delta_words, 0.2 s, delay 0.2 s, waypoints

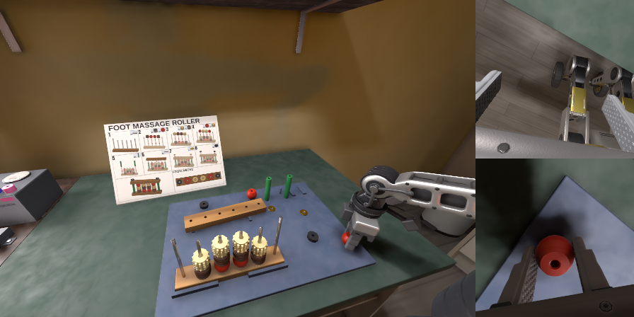R 322 453 311, 0 100 0, -45 0 -89, 38. L -366 201 -6, 0 100 0, 88 0 48, 110. Base. Camera 1217, 0 51 86, 100 0 0

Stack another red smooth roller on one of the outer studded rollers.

R left 3 up 13 tipaway 0 close 7 L right 0 B500500499
